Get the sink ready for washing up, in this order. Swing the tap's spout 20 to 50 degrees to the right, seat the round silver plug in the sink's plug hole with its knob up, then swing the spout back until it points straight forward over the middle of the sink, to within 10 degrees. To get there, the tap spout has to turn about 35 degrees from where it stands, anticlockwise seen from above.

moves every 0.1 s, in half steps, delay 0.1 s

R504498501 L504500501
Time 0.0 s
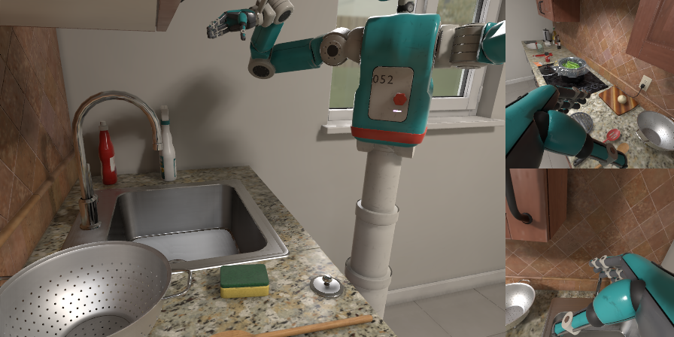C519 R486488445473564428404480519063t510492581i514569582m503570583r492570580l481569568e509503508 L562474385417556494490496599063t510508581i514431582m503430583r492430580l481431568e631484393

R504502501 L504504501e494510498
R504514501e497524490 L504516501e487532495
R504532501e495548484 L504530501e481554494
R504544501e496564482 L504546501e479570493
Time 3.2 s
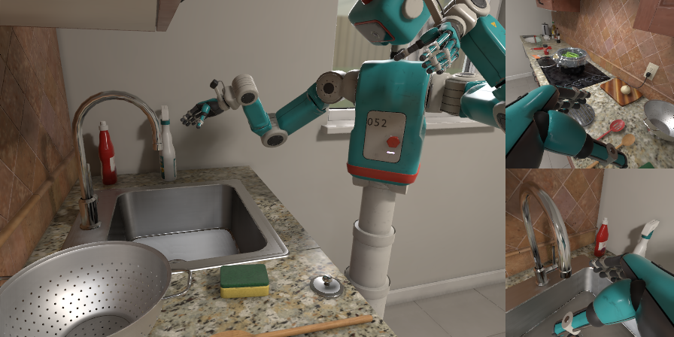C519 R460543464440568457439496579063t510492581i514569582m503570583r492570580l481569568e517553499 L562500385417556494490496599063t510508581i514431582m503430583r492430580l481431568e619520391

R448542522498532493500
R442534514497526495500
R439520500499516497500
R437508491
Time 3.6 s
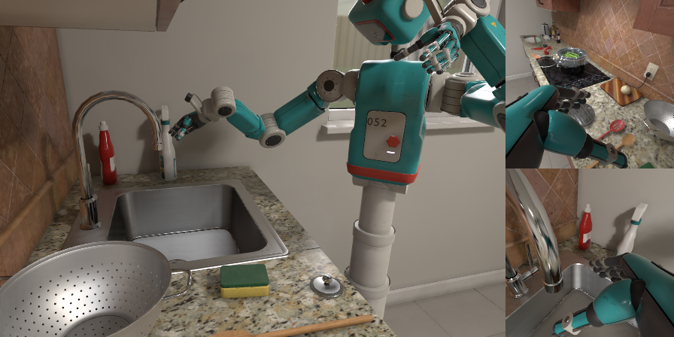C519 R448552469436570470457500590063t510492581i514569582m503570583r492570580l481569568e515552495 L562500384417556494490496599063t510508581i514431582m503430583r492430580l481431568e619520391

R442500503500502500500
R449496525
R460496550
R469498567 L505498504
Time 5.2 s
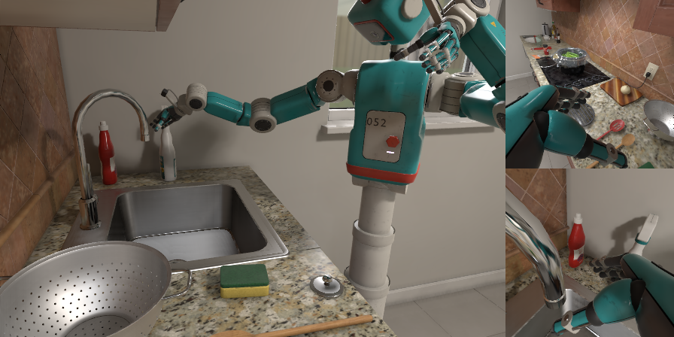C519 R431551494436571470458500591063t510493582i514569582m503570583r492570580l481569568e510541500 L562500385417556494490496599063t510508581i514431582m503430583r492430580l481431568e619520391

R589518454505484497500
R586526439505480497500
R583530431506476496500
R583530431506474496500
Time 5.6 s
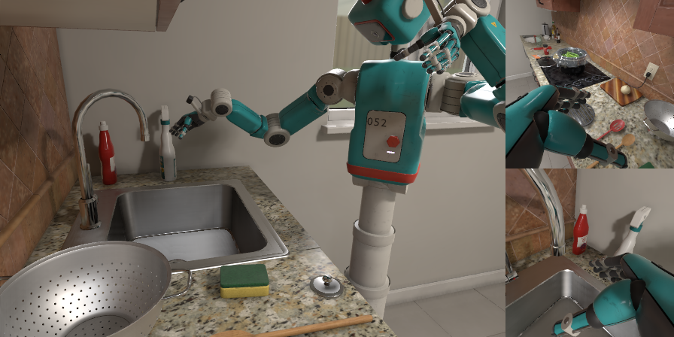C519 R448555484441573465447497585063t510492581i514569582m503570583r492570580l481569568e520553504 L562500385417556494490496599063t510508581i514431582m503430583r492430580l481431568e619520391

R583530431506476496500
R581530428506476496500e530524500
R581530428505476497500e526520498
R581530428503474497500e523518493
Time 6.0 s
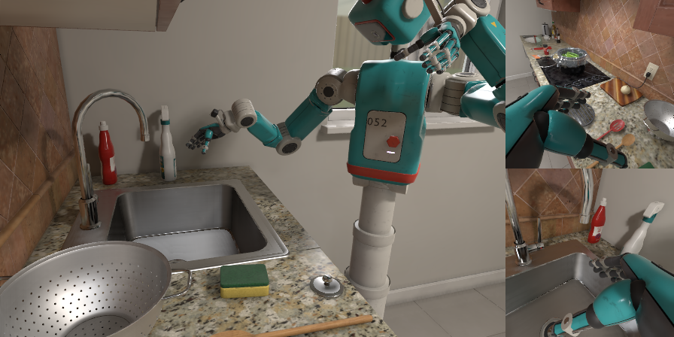C519 R465561469449576460433495574063t510492581i514569582m503570583r492570580l481569568e528560504 L562500385417556494490496599063t510508581i514431582m503430583r492430580l481431568e619520391

R581530428504474495500e521518488
R581530428506476496500e517516482
R581530428505476497500e516518478
R581528430505476497500e515518474
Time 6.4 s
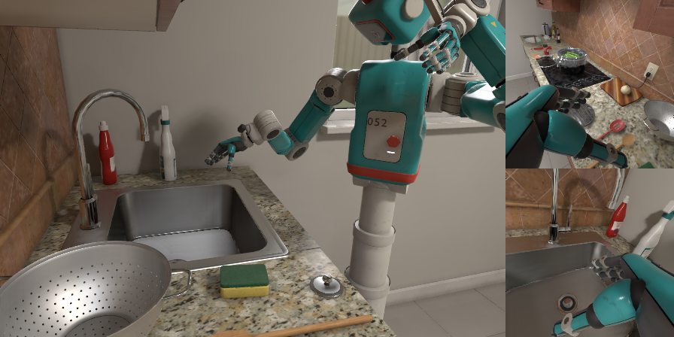C519 R481568454458579455421494561063t510492581i514569582m503570583r492570580l481569568e533564502 L562500385417556494490496599063t510508581i514431582m503430583r492430580l481431568e619520391

R581528430506476496500e515518469
R581528430506476496500e515518463
R580530432506476496500e518518460
R580530432505476497500e521518456
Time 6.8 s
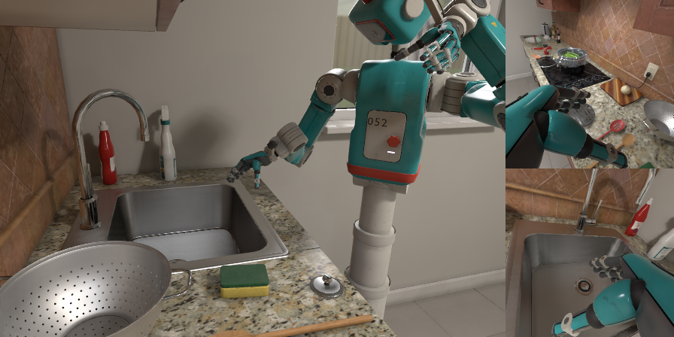C519 R498574439469582452412494547063t510492581i514569582m503570583r492570580l481569568e536567496 L562500385417556494490496599063t510508581i514431582m503430583r492430580l481431568e619520391

R580528432505476497500e522516453
R580528432506476496500
R578528432506476496500
R578530432505474497500
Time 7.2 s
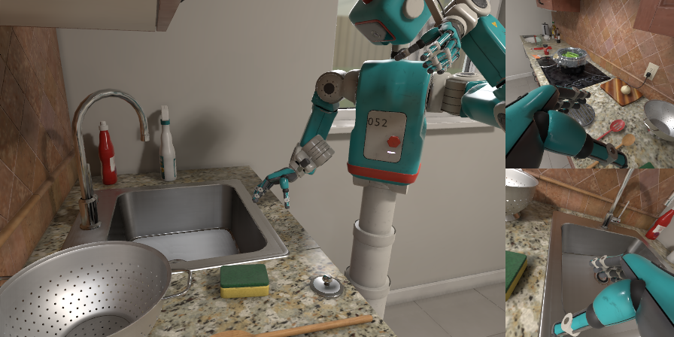C519 R515581424479584451405494531063t510492581i514569582m503570583r492570580l481569568e541571487 L562500384417556494490496599063t510508581i514431582m503430583r492430580l481431568e619520391

R580530432505476497500e518504447
R580528432506476496500e517500444
R572526436506478496500e523498444
R568524443505478497500e527494450
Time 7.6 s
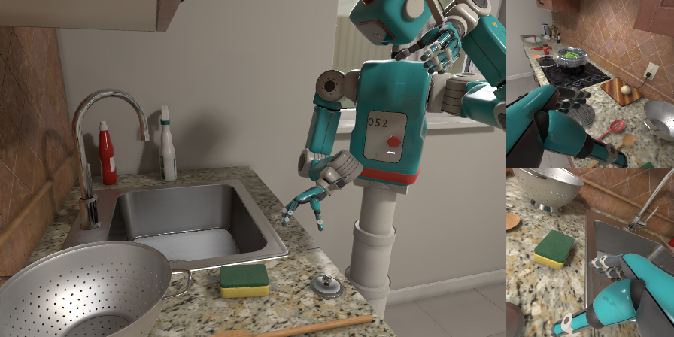C519 R531587409489587452401495514063t510492581i514569582m503570583r492570580l481569568e546572476 L562500384417556494490496599063t510508581i514431582m503430583r492430580l481431568e619520391

R553520457503484497500
R535512472503490499500
R518506485501494498500
hold
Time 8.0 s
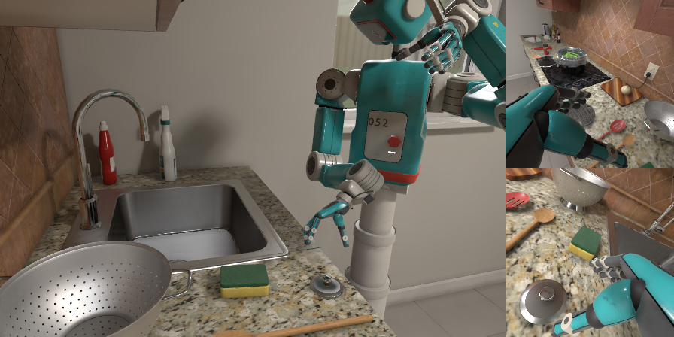C519 R541591400495588453400496504063t510492581i514569582m503570583r492570580l481569568e551571468 L562500384417556494490496599063t510508581i514431582m503430583r492430580l481431568e619520391

hold
hold
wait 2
R500498506
hold
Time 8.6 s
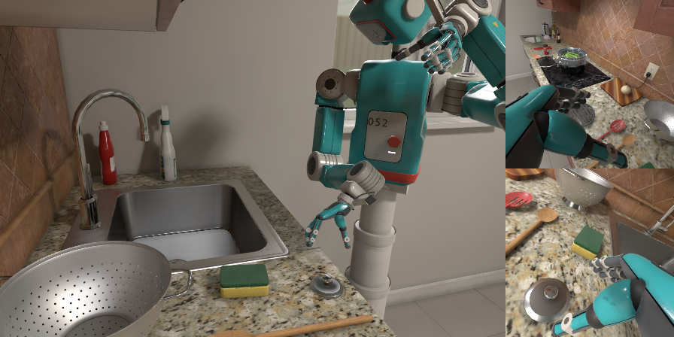C519 R541591400496588453400497503063t510492581i514569582m503570583r492570580l481569568e551571468 L562500384417556494490496599063t510508581i514431582m503430583r492430580l481431568e619520391

hold
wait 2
Ri499500500m500494500r500498500
Ri498500500m500477495r500485499l501492503
Ri497500500m501464481r501462487l503472502
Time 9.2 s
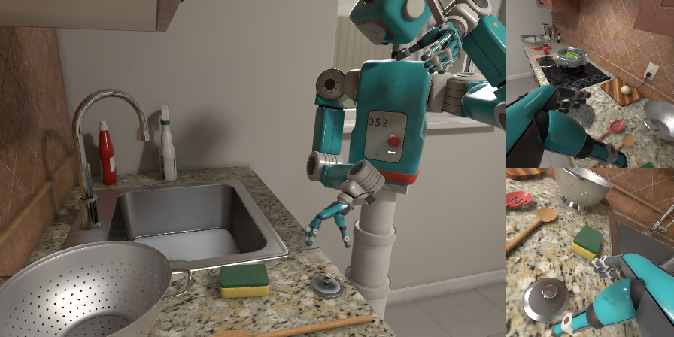C519 R541591400496588453400497503063t510492581i514569582m503569583r492570580l481569568e551571468 L562500384417556494490496599063t510508581i514431582m503430583r492430580l481431568e619520391

Ri497500500m501467471r501460471l505458487
Rm502481474r501473466l504466471
Rm501494486r501491475l502483472
Rm500498493r500499491l500499483
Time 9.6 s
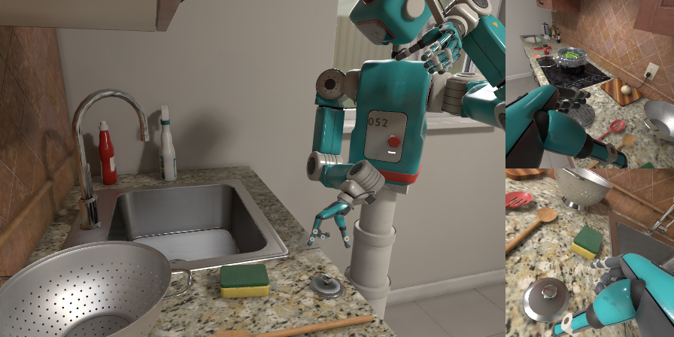C519 R541591401496588453400497503048t510492581i510569582m504530557r493527555l486528558e551571468 L562500384417556494490496599063t510508581i514431582m503430583r492430580l481431568e619520391

Rm500499496r500500498l500500495
R499502502t500504501i500497501r500500498l500501497
R499510496t500512502i500491502m500500498
R498522489t500507501i500495501
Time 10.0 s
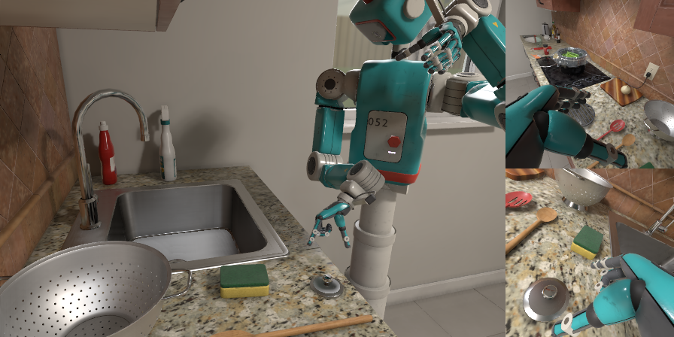C519 R541591400496588453400497503046t510493581i510569582m504528549r493526545l486525541e551571468 L562500384417556494490496599063t510508581i514431582m503430583r492430580l481431568e619520391

R497532484t500505500i500496500
R496536482t500508499i500491499
R498534482t500504500i500496500
R498530487t500499500i500501500m500500501
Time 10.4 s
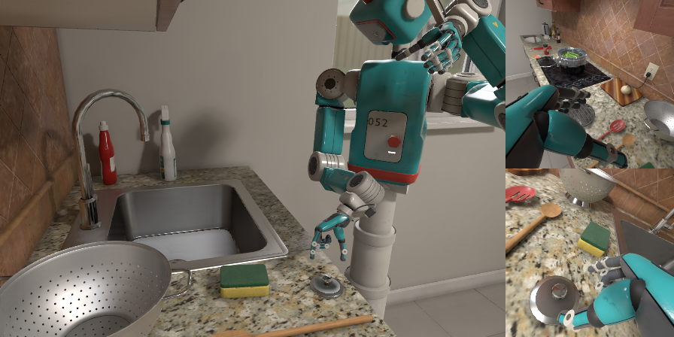C519 R541597397496588453400497503033t510502582i510561583m504529548r493526544l486526540e552570466 L562500384417556494490496599063t510508581i514431582m503430583r492430580l481431568e619520391

R499526491t500503500i500495500e494494481
R498522493t500503500i500497500e491492482
R498520493t500503500i500492500e491492482
R499516496t500503500e494494485
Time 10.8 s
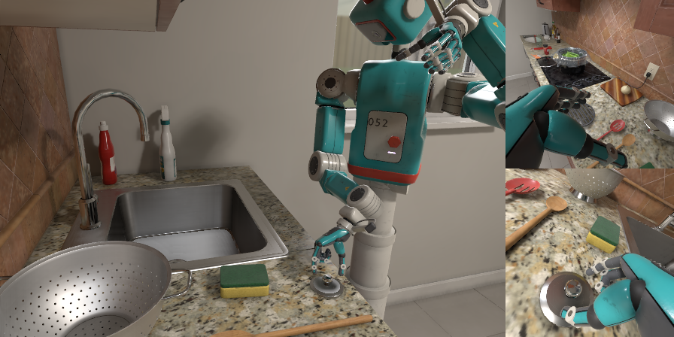C519 R540603394496588453400497503026t510506582i510555583m504529549r493526544l486526540e551569462 L562500384417556494490496599063t510508581i514431582m503430583r492430580l481431568e619520391

Rt500503500
R499502502
Ri500497499
Rt501509499i501488498m500500499r500500499l500500499
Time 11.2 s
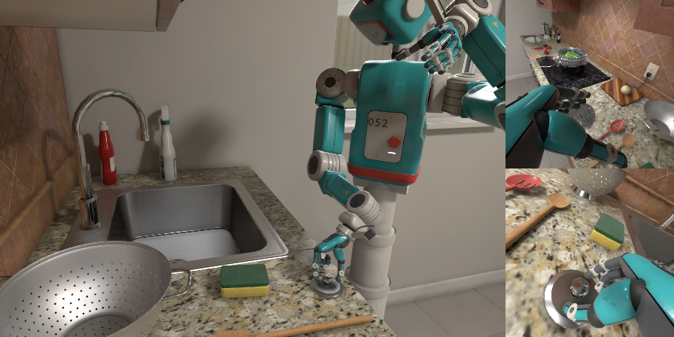C519 R540606393496588453400497503021t510509582i510551583m504529549r493526544l486526540e551569461 L562500384417556494490496599063t510508581i514431582m503430583r492430580l481431568e619520391

Rt500504500i500495500r501500500l501500500
Rt500505500i500496501r501500500
Rt499504500i499503501r500500501
Rt499505500m500500501
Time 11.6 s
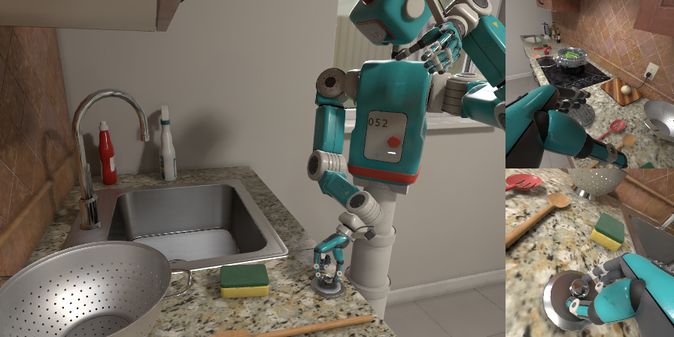C519 R540606393496588453400497503012t510515582i510545583m504529548r494526543l486526539e551569461 L562500384417556494490496599063t510508581i514431582m503430583r492430580l481431568e619520391

Rt500505500
Rt500505500
hold
Rt501510497i502487497m500500499r500500499l500500499
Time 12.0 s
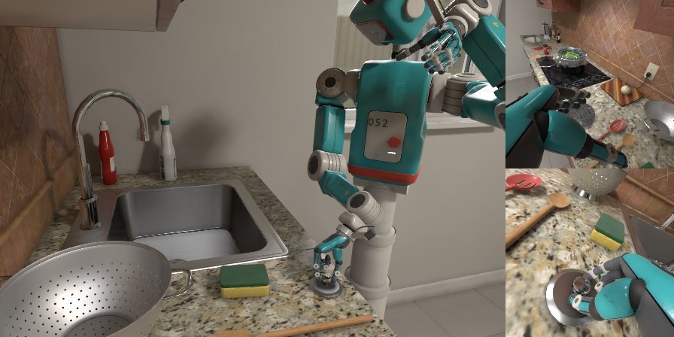C519 R540606393496588453400497503009t510519583i510547583m504529549r493526544l486526540e551569461 L562500384417556494490496599063t510508581i514431582m503430583r492430580l481431568e619520391

Rt502519492i503477492m500500498r500500498l500500498
Rt503525487i505472486
Ri502474487m500500498r500500498
R499488504t504525487i500474486m500500498r500500498l500500498
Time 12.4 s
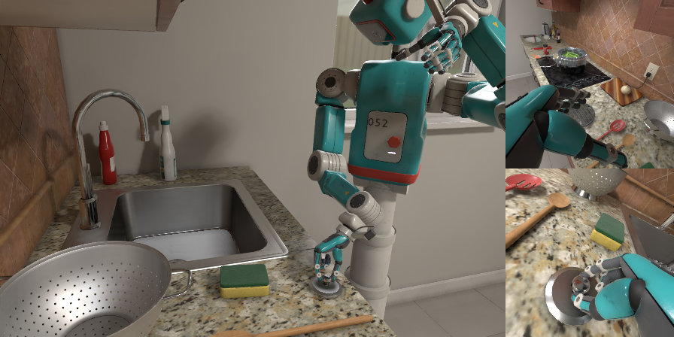C519 R540606393496588453400497503006t509521582i513545583m504529548r494526542l486526538e551569461 L562500384417556494490496599063t510508581i514431582m503430583r492430580l481431568e619520391

R499474504t506525487i503474487
R499448502m500500498r500500498
R501422503
R501406503t506525488m500500498r500500498l500500498
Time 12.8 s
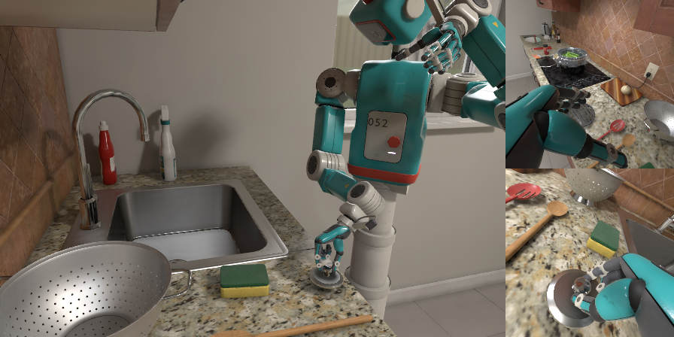C519 R540598393496588453400497503006t509521582i510544583m504529545r494526540l486526536e550569461 L562500384417556494490496599063t510508581i514431582m503430583r492430580l481431568e619520391

R501402504
R499418502e489486477
R499446502t504526487i505475488m500500498r500501499l500501499
R499472502
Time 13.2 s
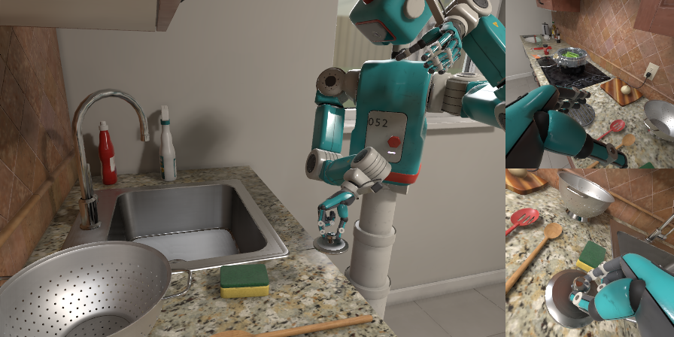C519 R540580393496588453400497503006t512520582i510544583m504529544r494526538l486526534e549567459 L562500384417556494490496599063t510508581i514431582m503430583r492430580l481431568e619520391

R501488504
hold
hold
Rt501526487m500501499r500501499
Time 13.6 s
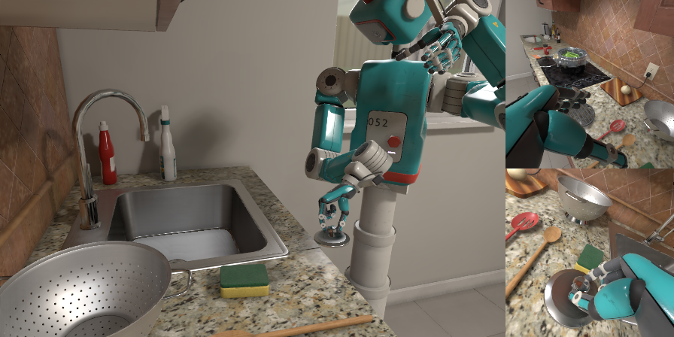C519 R540578393496588453400497503006t513520582i510544583m504529542r494527538l486527534e549566457 L562500384417556494490496599063t510508581i514431582m503430583r492430580l481431568e619520391

hold
R496498501500498500500
R491498497500494500500e481494494
R484498492500490500500e463488492
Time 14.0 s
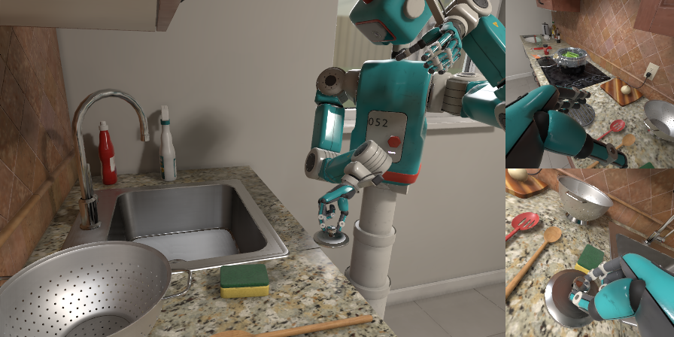C519 R540578392497588453400497501007t512520582i510544583m504530541r494528537l486527534e547566457 L562500384417556494490496599063t510508581i514431582m503430583r492430580l481431568e619520391

R476498490500488500500e448482491
R465502490500486500500t501525487e434474495
R451508496500486500500e423468503
R437512504498488499500e418460512
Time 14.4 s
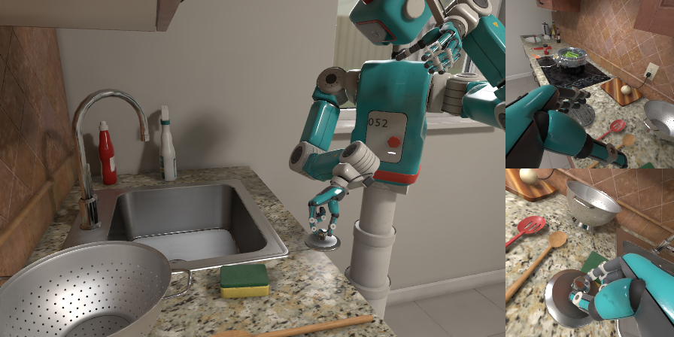C519 R534579390500588453400497492007t511520582i510544583m504530541r494528537l486527534e538563456 L562500384417556494490496599063t510508581i514431582m503430583r492430580l481431568e619520391

R423514514e414454522
R407516525e414444530
R389518540500506500500e417436539
R370516559502516501500e424428548
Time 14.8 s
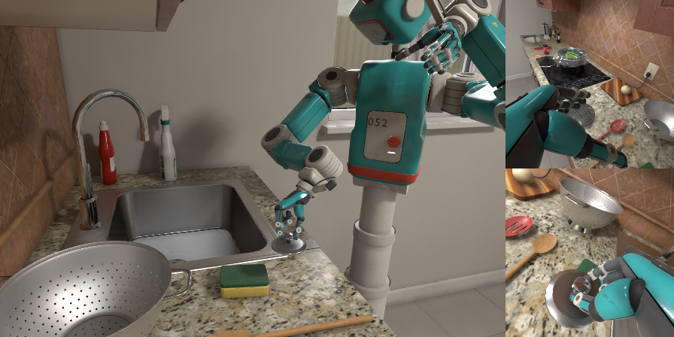C519 R517582393502588453401497489007t510520582i510544583m504530541r494528537l486527534e520554462 L562500384417556494490496599063t510508581i514431582m503430583r492430580l481431568e619520391

R356512582502526501500e434426558
R345504608500536500500e445424568
R342496634500548500500e459426577
R350490656500558500500e474434576
